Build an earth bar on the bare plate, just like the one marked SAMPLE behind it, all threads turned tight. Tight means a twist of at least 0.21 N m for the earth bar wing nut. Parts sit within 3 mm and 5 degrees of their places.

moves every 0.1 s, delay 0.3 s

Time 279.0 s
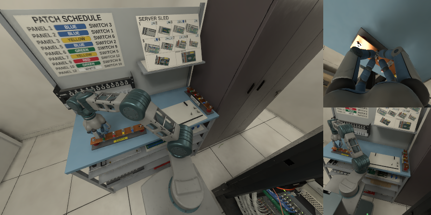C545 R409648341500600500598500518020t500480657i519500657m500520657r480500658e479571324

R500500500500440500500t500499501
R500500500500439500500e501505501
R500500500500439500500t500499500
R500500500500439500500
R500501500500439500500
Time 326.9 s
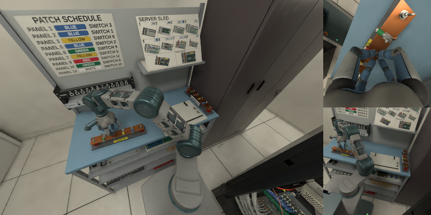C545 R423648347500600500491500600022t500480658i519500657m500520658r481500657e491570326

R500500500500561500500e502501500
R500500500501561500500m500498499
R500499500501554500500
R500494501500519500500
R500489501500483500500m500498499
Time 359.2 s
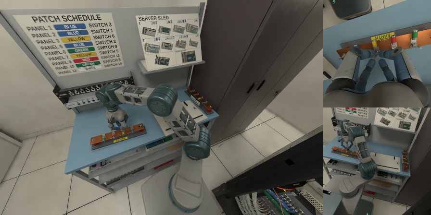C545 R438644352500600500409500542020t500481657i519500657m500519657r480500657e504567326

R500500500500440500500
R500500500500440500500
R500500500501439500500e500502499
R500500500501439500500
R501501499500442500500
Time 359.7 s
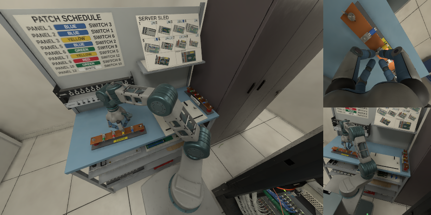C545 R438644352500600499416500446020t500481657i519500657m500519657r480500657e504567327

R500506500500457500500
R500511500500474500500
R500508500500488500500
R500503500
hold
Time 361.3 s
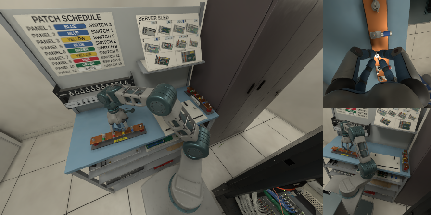C545 R438647352500600500438500422021t500480657i519500657m500520658r480500657e503567327

R500500500500561500500t500501499
R500501500500561500500e502511501
R500501500499561500500
R501500500500561500500m500499499
R500500501500561500500
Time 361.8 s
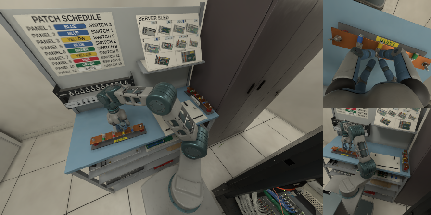C545 R438647352500600500405500533021t500480658i519500657m500520658r480500657e503567326

R500500500500561500500m500498499
R501500500500561500500
R500500500500561500500
R500500500500561500500
R500500500500561501500m500498499
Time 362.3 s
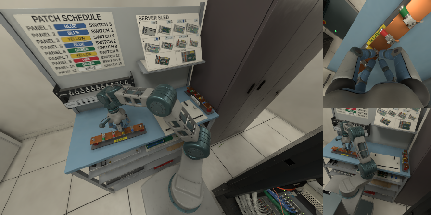C545 R437647352500600500488500599021t500480657i519500657m500520658r480500657e503567326

R500500500500561500500
R500500500500561500500
R500500500500561500500
R500499500500554500500
R500494500500518500500
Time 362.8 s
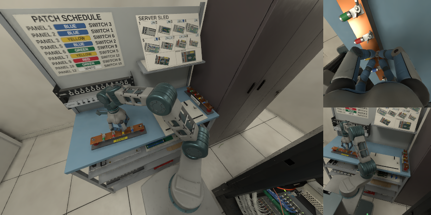C545 R437647352500600500584500554020t500480657i519500657m500520657r480500657e503566327

R500490500500479500500
R500491500500454500500m500499500
R500496500500443500500m500501500
R500500500500440500500
R500501500500439500500
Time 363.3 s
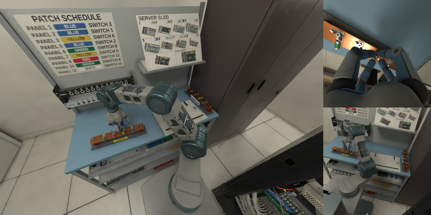C545 R438645352500600500599500516019t500481657i519500657m500519657r480500657e503565326

R500500500500439500500
R500500500500439500500
R500500500500439500500
R500500500500439500500e504514501
R500499501500439500500
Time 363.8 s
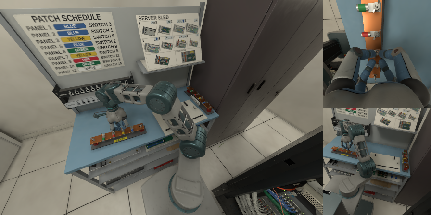C545 R437644352500600500532500595020t500481657i519500657m500519657r480500657e503564326

R502500500500439500500
R499500500500439500500
R499501500500439500500e500502501
R501500500500439500500
R501500500500439500500
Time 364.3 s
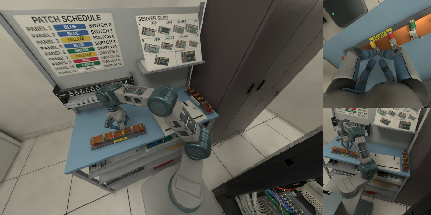C545 R438644352500600500421500561020t500481657i519500657m500520657r480500657e504567326

R499500500500439500500
R500500500500440500500
R500500500500440500500
R500500499500439500500
R500500500500439500500
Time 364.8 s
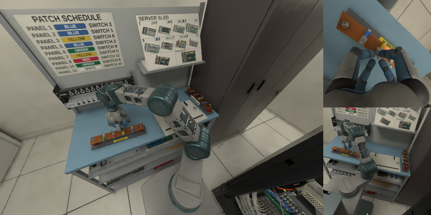C545 R437644352500600500411500455020t500481657i519500657m500520657r480500657e504567326

R500501500501442500500e501504499
R500506500501457500500
R501511499500478500500
R500508500500513500500
R500503500500543500500
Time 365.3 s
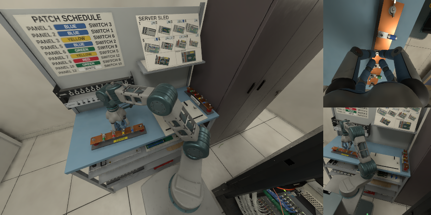C545 R438644352500600500488500401020t500481657i519500657m500520657r480500657e504567326

R500501500500558500500
R500501501500561500500
R500501501500561500500i500500501m500500501
R500501500500561500500
R500501500500561500500
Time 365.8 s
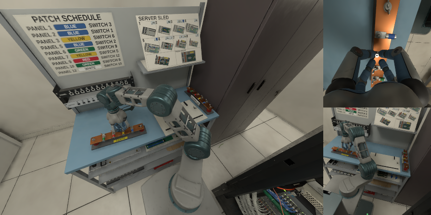C545 R437647352500600500457500410020t500481657i519500657m500520657r480500657e503568326

R500501500500561500500
R500501501500561500500r500500501
R501501501499561500500
R500501500499561500500
R500501500500561500500
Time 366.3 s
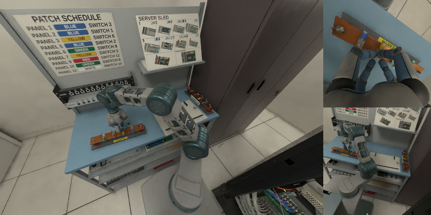C545 R437647352500600500400500499020t500481657i519500658m500520658r480500657e503566326

R500501500500561500500
R501501500500561500500
R500501500500561500500
R500501500500561500500i499500499
R500501500500561500500r500500499
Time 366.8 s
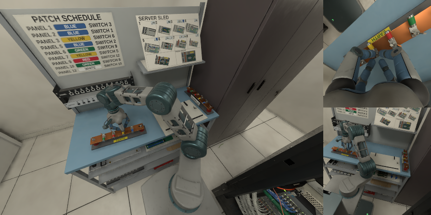C545 R437647352500600500456500590020t500481657i520500658m500520658r480500658e503565327

R500501500500561500500
R500501500500561500500
R500500500500561500500
R500500500500561500500e506518501
R500499500500554500500
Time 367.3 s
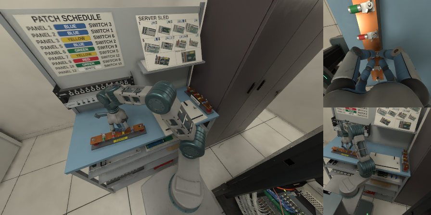C545 R437647352500600500562500579020t500481657i520500657m500520658r480500657e502564326

R502494500500519501500r501500500
R499490500500483500500
R500492500500478500500
R501496500
hold
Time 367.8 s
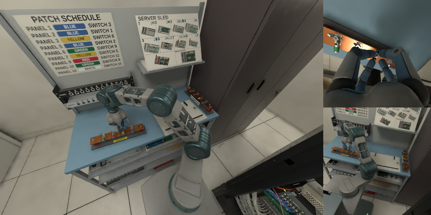C545 R438646352500600500600500508020t500481657i519500657m500520658r480500657e504567326

hold
R499500500500475500500t500504500i496500500m500494499r505500500e500503501
R499500500500451500500
R500500500500441500500t500504500i496500500m500494500
R500500500500440500500t500505500i496500500m500495500r505500500
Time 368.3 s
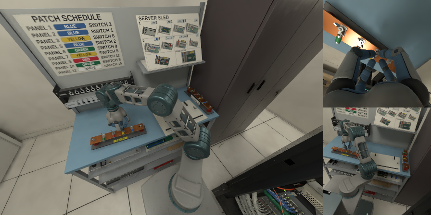C545 R438644352500600500598500522020t500481657i519500657m500520658r480500657e504567326

R500500500500439500500i496500500m500496500r505500500e501502501
R500500500500439500500t500505500i496500500m500495500r505500500
R500500500500440500500t500505500i495500500m500495500r505500500
R500500500500440500500t500505500i495500500m500494500r506500500
R500500500500440500500t500506499i494500499r507500499
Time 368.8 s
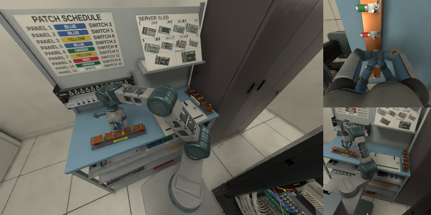C545 R437644352500600500522500598005t500488657i513500657m500512658r487500658e504568326

R500500500500440500500t500504499m500496498r505500498e500502501
R500500500500439500500t500507497i492500496m500491495r509500495
R500500500500439500500i491500496m500490495r510500495
R500500500500440500500
R500500500500440500500i492500496m500491496
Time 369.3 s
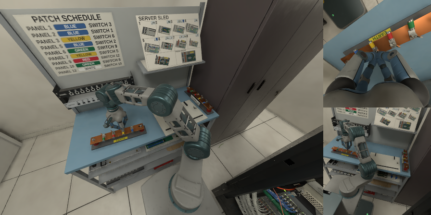C545 R437644352500600500430500572002t500490659i512500659m500511660r488500660e504567326

R500500500500440500500r509500496
R500500500500439500500t500506497
R500500500501439500500
R500500500501440500500m500492496e501504499
R500500499500440500500t500505497
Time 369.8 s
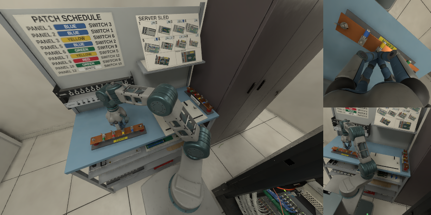C545 R437644352500600500405500469001t500490659i512500659m500510659r489500659e504567327

R501500500500440500500i493500496r508500496
R500499500500440500500
R500500500500444500500r508500495
R500505500500464500500
R500510500500486500500t500505497
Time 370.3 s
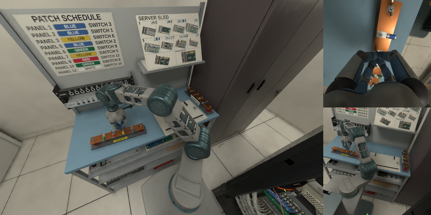C545 R437644352500600500486500401001t500490659i512500659m500510659r489500659e504567326

R500511500
R500509500500504500500r507500496
R500508500500524500500t500509495i486500492m500486492r515500492
R500507500500545500500t500514492i478500487m500479487r522500487
R500506500500555500500t500516491i477500485m500477485r524500485
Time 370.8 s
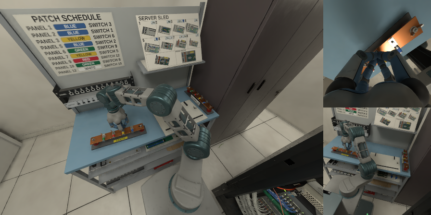C545 R437647352500600500539500408000t500490658i512500658m500510659r489500659e503568327

R500506500500557499500i477500486
R500506500500558499500
R500506500500558499500m500477486r524500486
R500506500499558500500
R500506500499558500500t500516492
